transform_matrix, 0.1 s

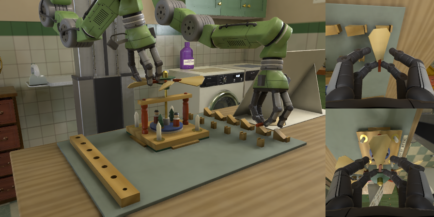R 442 -59 202, 0 26 -97, -100 0 0, 47, tips 18 -31 146, 18 32 147, -18 15 146, -18 -14 147. L 662 211 73, 12 -15 -98, 99 0 12, 41, tips 18 28 146, 18 -28 147, -18 -9 145, -18 9 145. Base. Camera 1112 -437 309, -82 52 -25, 54 84 -1
right matrix: 0.002 -1.000 -0.004 0.442 -0.965 -0.003 0.261 -0.059 -0.261 0.003 -0.965 0.202; gripper: 0.047; thumb: 0.018 -0.031 0.146; index: 0.018 0.032 0.147; middle: -0.018 0.015 0.146; ring: -0.018 -0.014 0.147
left matrix: 0.017 0.993 0.120 0.662 0.989 0.000 -0.145 0.211 -0.144 0.122 -0.982 0.073; gripper: 0.041; thumb: 0.018 0.028 0.146; index: 0.018 -0.028 0.147; middle: -0.018 -0.009 0.145; ring: -0.018 0.009 0.145
base: 0.000 0.000 0.000

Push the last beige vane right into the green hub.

right matrix: 0.002 -1.000 -0.003 0.441 -0.965 -0.002 0.262 -0.058 -0.262 0.002 -0.965 0.190; thumb: 0.018 -0.032 0.146; index: 0.018 0.031 0.147
left matrix: 0.018 0.993 0.115 0.622 0.989 -0.001 -0.146 0.201 -0.145 0.116 -0.983 0.095; gripper: 0.040; thumb: 0.018 0.029 0.146; index: 0.018 -0.029 0.147; middle: -0.018 0.005 0.138; ring: -0.018 -0.005 0.138
